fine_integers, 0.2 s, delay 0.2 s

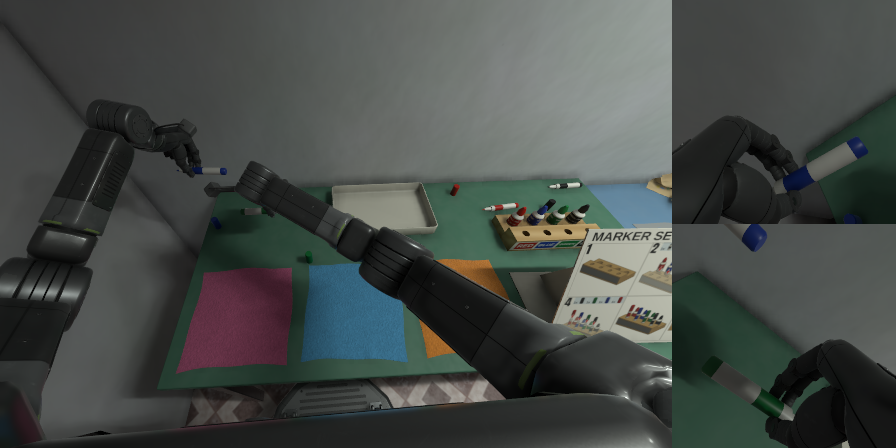R 564 142 122, 2 0 -100, 100 2 2, 14, tips 14 29 125, 24 58 125, 6 58 125, -10 43 56, -22 42 51. L 631 337 221, 0 0 -100, -100 1 0, 13, tips 14 -32 125, 24 -60 126, 6 -61 125, -10 -43 56, -22 -42 51. Base. Head -4 52. Camera 68 -2 673, 61 -5 -79, -7 -100 0
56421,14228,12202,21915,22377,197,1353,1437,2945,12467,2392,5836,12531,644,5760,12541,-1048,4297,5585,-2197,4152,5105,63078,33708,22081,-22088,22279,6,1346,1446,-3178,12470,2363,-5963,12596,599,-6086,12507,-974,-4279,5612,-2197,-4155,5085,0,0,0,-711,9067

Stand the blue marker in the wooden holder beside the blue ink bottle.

56370,14226,12435,21926,22369,173,0,1494,4650,11967,2290,5178,12330,578,4866,12144,-1071,4330,5564,-2155,4148,5100,63097,33722,22321,-22087,22274,17,53,1703,-4759,11978,2203,-5072,12333,622,-5508,12290,-983,-4300,5607,-2168,-4155,5077,3,4,-1,-703,9067
